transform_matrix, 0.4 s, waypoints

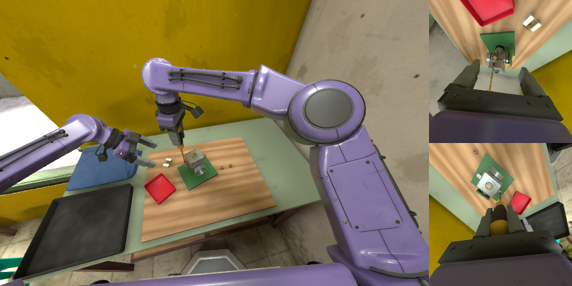R 488 98 279, 0 0 -100, -97 23 0, 30. L 487 212 198, 9 -64 -76, 99 14 0, 85. Base. Camera 129 -5 639, 67 -4 -74, -7 -100 0
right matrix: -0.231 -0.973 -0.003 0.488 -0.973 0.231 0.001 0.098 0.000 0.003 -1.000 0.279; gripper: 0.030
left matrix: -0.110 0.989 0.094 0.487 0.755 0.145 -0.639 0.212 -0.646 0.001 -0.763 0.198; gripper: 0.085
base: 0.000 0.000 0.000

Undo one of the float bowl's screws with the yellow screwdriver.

right matrix: -0.970 -0.244 -0.001 0.490 -0.244 0.970 0.000 0.096 0.001 0.000 -1.000 0.279; gripper: 0.000
left matrix: -0.107 0.990 0.094 0.488 0.758 0.143 -0.636 0.212 -0.643 0.003 -0.766 0.198
base: 0.000 0.000 -0.001
